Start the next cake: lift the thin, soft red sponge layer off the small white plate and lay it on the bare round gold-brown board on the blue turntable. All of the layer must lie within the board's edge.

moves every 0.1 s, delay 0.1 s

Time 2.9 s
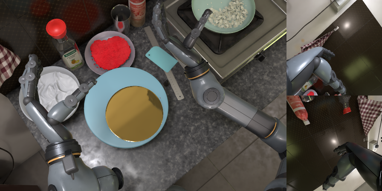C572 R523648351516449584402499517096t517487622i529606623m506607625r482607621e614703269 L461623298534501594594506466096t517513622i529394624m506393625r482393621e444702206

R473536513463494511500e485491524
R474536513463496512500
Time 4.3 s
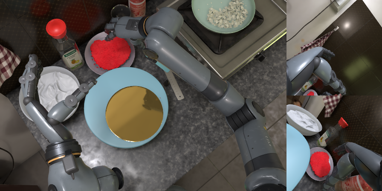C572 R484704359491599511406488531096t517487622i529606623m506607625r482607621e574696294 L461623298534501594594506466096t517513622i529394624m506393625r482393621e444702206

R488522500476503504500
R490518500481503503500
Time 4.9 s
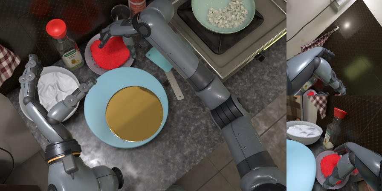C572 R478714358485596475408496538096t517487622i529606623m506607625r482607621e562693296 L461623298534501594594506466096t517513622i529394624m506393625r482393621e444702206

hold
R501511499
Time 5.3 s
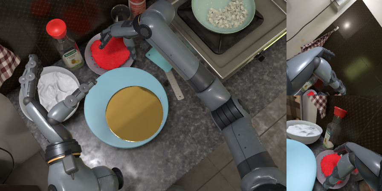C572 R479717357484596475408495539096t517487622i529606623m506607625r482607621e563694295 L461623298534501594594506466096t517513622i529394624m506393625r482393621e444702206

R502528497
R501524498
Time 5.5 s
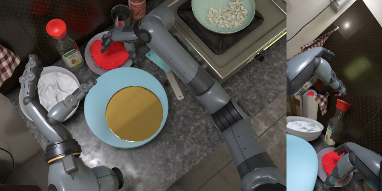C572 R479723357484596475408495539096t517487622i529606623m506607625r482607621e564696294 L461623298534501594594506466096t517513622i529394624m506393625r482393621e444702206

R500517499
R500514500
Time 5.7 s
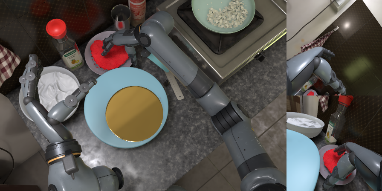C572 R479728357484596475408495539096t517487622i529606623m506607625r482607621e564698293 L461623298534501594594506466096t517513622i529394624m506393625r482393621e444702206

R500513500
R500508500
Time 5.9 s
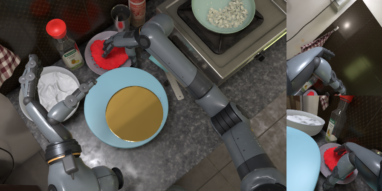C572 R479731357484596475408495539096t517487622i529606623m506607625r482607621e564699292 L461623298534501594594506466096t517513622i529394624m506393625r482393621e444702206

hold
R500502499500500499500
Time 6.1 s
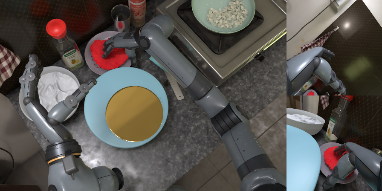C572 R479732357484596475408494539096t517487622i529606623m506607625r482608621e564699292 L461623298534501594594506466096t517513622i529394624m506393625r482393621e444702206

hold
hold
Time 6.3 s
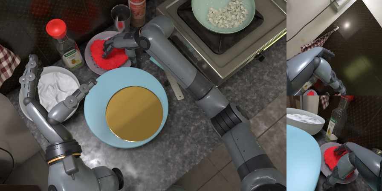C572 R479732357484596476408494539096t517487622i529606623m506607625r482608621e564699292 L461623298534501594594506466096t517513622i529394624m506393625r482393621e444702206

hold
hold
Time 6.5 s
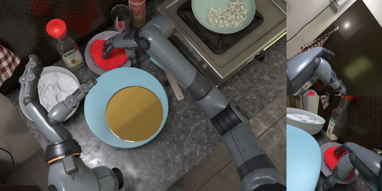C572 R479732357484596476408494539096t517487622i529606623m506607625r482608621e564699291 L461623298534501594594506466096t517513622i529394624m506393625r482393621e444702206

R504501499t500503501i500497501m500496500r500496500
R506501498t500508502i499492501m500491500r501490500
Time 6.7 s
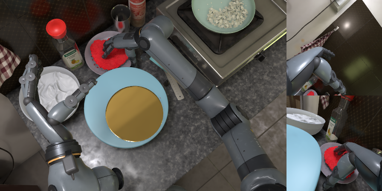C572 R479732357484596476408494539096t517487622i529606623m506607624r482608621e564699291 L461623298534501594594506466096t517513622i529394624m506393625r482393621e444702206

R507502497499500500500t500511501i499489501m500488500r501487500
R506502497t500511501i499488500m500487500r501487501
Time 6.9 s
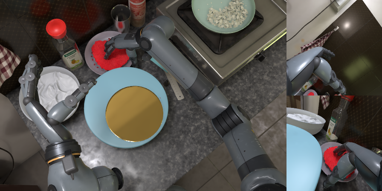C572 R480732356484596476408494539092t517492623i528600625m506602624r482602620e565700291 L461623298534501594594506466096t517513622i529394624m506393625r482393621e444702206

R505501498t500511500i499489500m500487500r501486501
R505501498500500500500t500511500i499488500m500488500r501486501 L500500500
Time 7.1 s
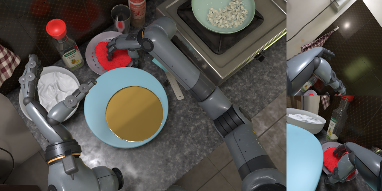C572 R481732356483596476408494539077t517500624i528592625m506595624r483596621e566701291 L461623298534501594594506466096t517513622i529394624m506393625r482393621e444702206

R505502498t500511500i499488500m500488500r501488500
R505502498t500498500i499489500m500488500r501488500
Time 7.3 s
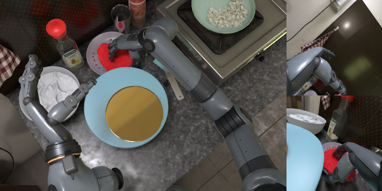C572 R482732355483596476408493539065t517505624i527585625m506588624r484589621e567701290 L461623298534501594594506466096t517513622i529394624m506393625r482393621e444702206

R505502498i499488500m500488500r501488500
R505502499499500500500i499489500m500488500r501488500
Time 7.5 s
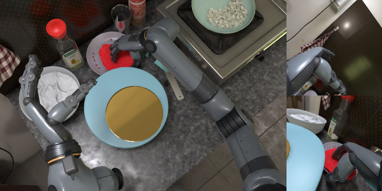C572 R483732355483596477408493539058t517505624i526578625m506582625r484583621e568702290 L461623298534501594594506466096t517513622i529394624m506393625r482393621e444702206

R505502499i499495500m500488500r501488500
R506502498500500500500t500505500m500499499
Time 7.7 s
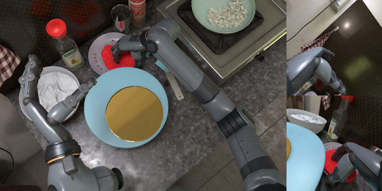C572 R484732355482596476408493539055t517501624i526570625m506576625r485576621e569702290 L461623298534501594594506466096t517513622i529394624m506393625r482393621e444702206

R506502498500500500500t500519500i499493498m500498499r501493500
R505501498500500501500t501532497i499485496m500495498
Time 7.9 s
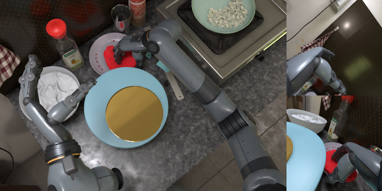C572 R485732354482596477408492538052t517503624i526570625m506574624r485572621e570703289 L461623298534501594594506466096t517513622i529394624m506393625r482393621e444702206

R505501498500500502500t502541492i498479493m500489497r500495499
R505500498501500503500t502537490i498481494m500486497r501489498
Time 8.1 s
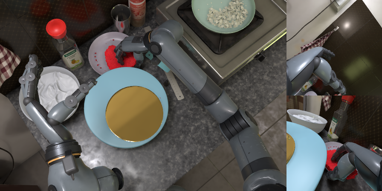C572 R486732354481595477408491538031t518518624i525560622m506571624r485571622e571703289 L461623298534501594594506466096t517513622i529394624m506393625r482393621e444702206

R506499498502500506500t502529490i499484495m500485497r501493498
R506500498502500508500t502521493i499488497m500489499
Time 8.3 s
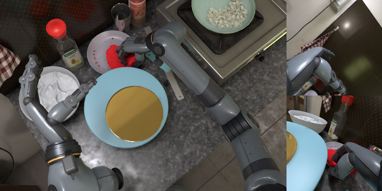C572 R487732353478595479409487538014t518528622i524554621m506564622r485569621e573705287 L461623298534501594594506466096t517513622i529394624m506393625r482393621e444702206

R505500497503500510500t501515495i499490498
R504499498503500510500t501510498i499492499m500495500r500498500
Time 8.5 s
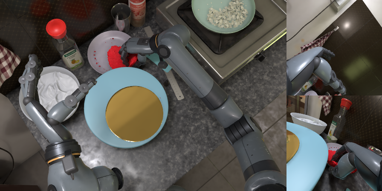C572 R488732353471594481410480538011t518529622i524553622m506560623r486567620e575707285 L461623298534501594594506466096t517513622i529394624m506393625r482393621e444702206

R503499498502500506500t500506499i499493500m500495500
R501499499t500504499i500495499
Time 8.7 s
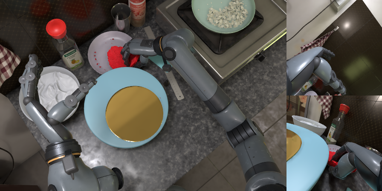C572 R488731353464592483412472538011t517528622i524552623m506559623r486566621e578709283 L461623298534501594594506466096t517513622i529394624m506393625r482393621e444702206

Rt499499501i502518501m500511501r500502500
R499499500499499500500t500499501i502522500m500514500r500503500
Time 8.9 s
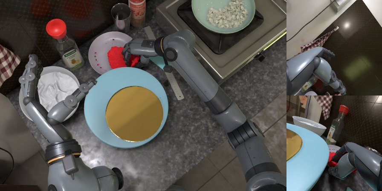C572 R489731353463592483412472538012t517526623i524551624m506558624r486566621e578710282 L461623298534501594594506466096t517513622i529394624m506393625r482393621e444702206

Ri502523499m500514500
R500500500500500500500i501506500m500504500
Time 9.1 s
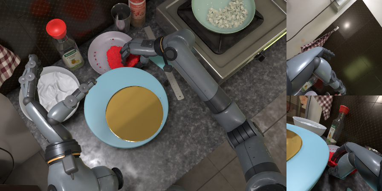C572 R488731353463591483412472537027t517525624i525568624m506569624r486568621e578710282 L461623298534501594594506466096t517513622i529394624m506393625r482393621e444702206

R501500500i500498500m500498500
Ri499495501
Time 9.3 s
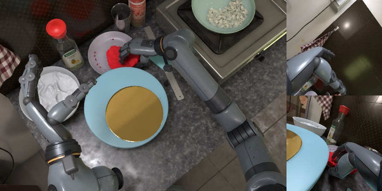C572 R488731353463591483412472537031t517525624i526573624m506571624r485569621e578710282 L461623298534501594594506466096t517513622i529394624m506393625r482393621e444702206

R500500500
hold
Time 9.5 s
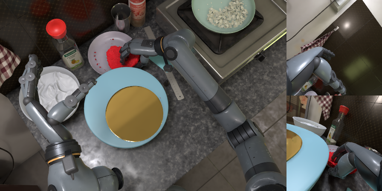C572 R488731353463591483412472537028t517525624i526570624m506569624r485569621e578710282 L461623298534501594594506466096t517513622i529394624m506393625r482393621e444702206

Ri500499500
hold
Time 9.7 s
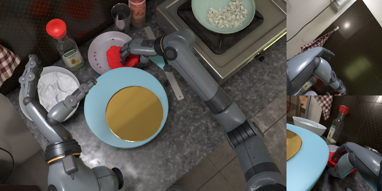C572 R488731353463591483412472537027t517525624i526569625m506568624r485569621e578710282 L461623298534501594594506466096t517513622i529394624m506393625r482393621e444702206

hold
hold
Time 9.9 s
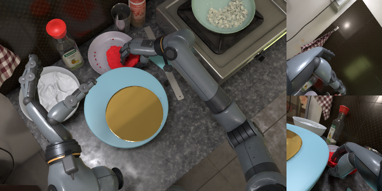C572 R488731353463591483412472537027t517525624i525569625m506568624r485569621e578710282 L461623298534501594594506466096t517513622i529394624m506393625r482393621e444702206

hold
R502496500501500504500t500497500i500503500m500503501r500503500
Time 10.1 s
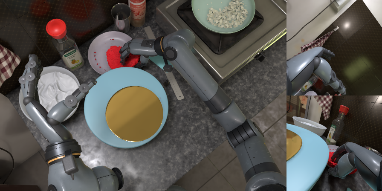C572 R488731353463591483412472537027t517525624i525569625m506568624r485569621e578710282 L461623298534501594594506466096t517513622i529394624m506393625r482393621e444702206

R504492501502500508500
R506490501503500509500
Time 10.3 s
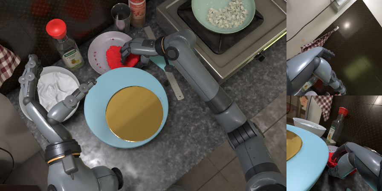C572 R489730353460590484413468537030t517523624i526570625m506570625r485570621e578710282 L461623298534501594594506466096t517513622i529394624m506393625r482393621e444702206

R507490500503499509500m500501500
R505494500
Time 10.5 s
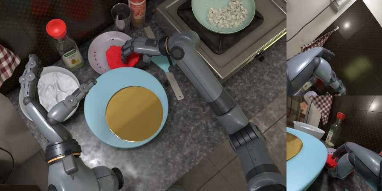C572 R490728353454588486415461536033t517522624i526571625m506571625r485572621e579711280 L461623298534501594594506466096t517513622i529394624m506393625r482393621e444702206

R502497500500500502500
hold
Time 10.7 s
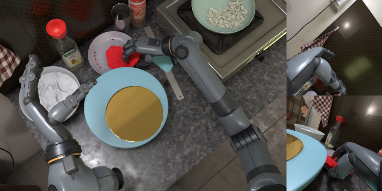C572 R491727353451586486416458535033t517522624i526571625m506571625r485572621e580712279 L461623298534501594594506466096t517513622i529394624m506393625r482393621e444702206

hold
R501501499t500504500i500497500m500497500r500497500
R501502499t500506500i500495500m500494500r500495500
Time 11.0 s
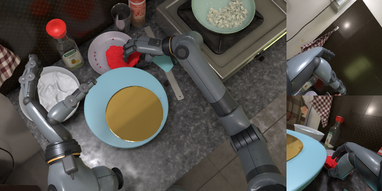C572 R491727353451586486416458535033t517522624i526571625m506571625r485572621e581712279 L461623298534501594594506466096t517513622i529394624m506393625r482393621e444702206

R501502499t500506500
R501501499t500505500i500495500m500494500r500495500
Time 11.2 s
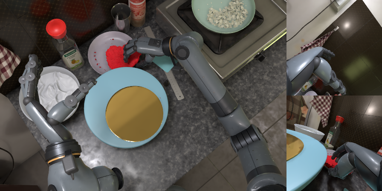C572 R491727353451586486416458535027t517525624i526569625m506569625r485569621e581712279 L461623298534501594594506466096t517513622i529394624m506393625r482393621e444702206

R502501499t500505500i500495500m500494500r500495500
Rt500505500i500495500m500494500r500495500
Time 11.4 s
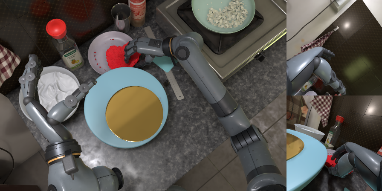C572 R491727353451586486416458535021t517528624i525566625m506565625r486567621e581712279 L461623298534501594594506466096t517513622i529394624m506393625r482393621e444702206

R502500499t500505500i500495500m500494500r500495500
R502499499t500506500i500495500m500494500r500495500
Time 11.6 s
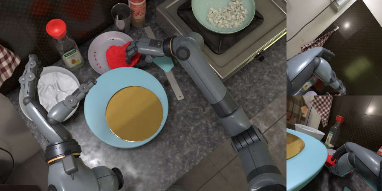C572 R492728353451586486416458535015t517531624i525563625m506561625r486563621e581712278 L461623298534501594594506466096t517513622i529394624m506393625r482393621e444702206

R502498499t500506499i500495500m500493499r500495500
Rt500507499i500495500m500493499r501494500
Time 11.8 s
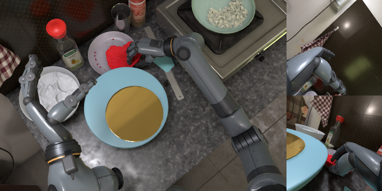C572 R492728352451586486416458535010t517533624i525560625m506559626r486561621e582713278 L461623298534501594594506466096t517513622i529394624m506393625r482393621e444702206

Rt500507499i499495500m500492499r501494500
Rt500502500i499494500m500492499r501494499
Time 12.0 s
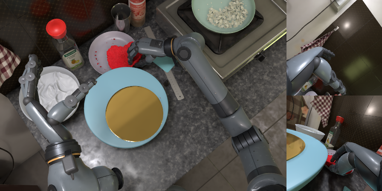C572 R492727352451586486416458535006t517534624i524557625m506557626r486558622e582713278 L461623298534501594594506466096t517513622i529394624m506393625r482393621e444702206

Rt500502499i499493499m500491498r501493499
Ri499493499m500497498r501493499
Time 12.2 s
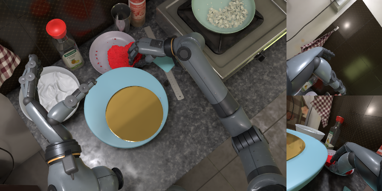C572 R492727352451586486416458535004t517534625i524555625m506555627r487556622e582713278 L461623298534501594594506466096t517513622i529394624m506393625r482393621e444702206

Rt500510498i500497499m500496498r501493499
Ri500498499m500496498
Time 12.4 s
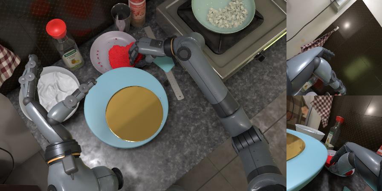C572 R492727352451586486416458535003t517532625i524552625m506552626r487552622e582713278 L461623298534501594594506466096t517513622i529394624m506393625r482393621e444702206

hold
Rt500510498i500497499
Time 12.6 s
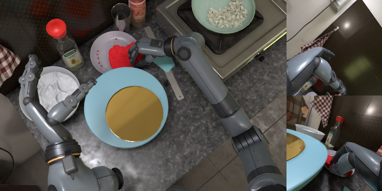C572 R492727352451586486416458535002t517534625i524552625m506553626r487551622e582713278 L461623298534501594594506466096t517513622i529394624m506393625r482393621e444702206

hold
Rm500495498
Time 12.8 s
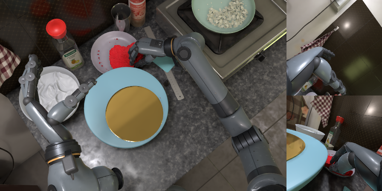C572 R492727352451586486416458535001t517535625i524553625m506553626r487550622e582713278 L461623298534501594594506466096t517513622i529394624m506393625r482393621e444702206

Ri500496499
R499495501500500501500t501509497
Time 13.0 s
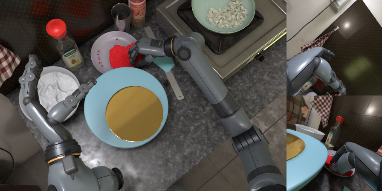C572 R492727352451586486416458535001t517535625i524553625m506553626r487550622e582713278 L461623298534501594594506466096t517513622i529394624m506393625r482393621e444702206

R498488503500500503500i500495498
R497483505501499504500t500510497
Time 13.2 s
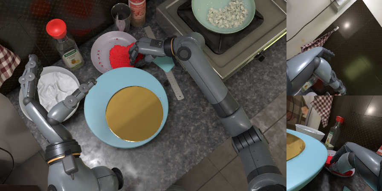C572 R492726352451586486416458535001t517535625i524553626m506552626r487549621e582712278 L461623298534501594594506466096t517513622i529394624m506393625r482393621e444702206

R496482506501499505500m500494498
R495479507501499506500
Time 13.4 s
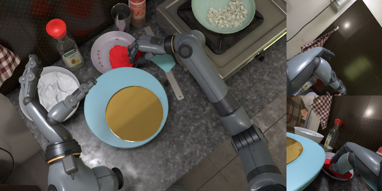C572 R491723353448584486418455534000t517535625i524552625m506552626r487548621e581712279 L461623298534501594594506466096t517513622i529394624m506393625r482393621e444702206

R493475508502499508500
R492470510502499510500m500495497r500499500
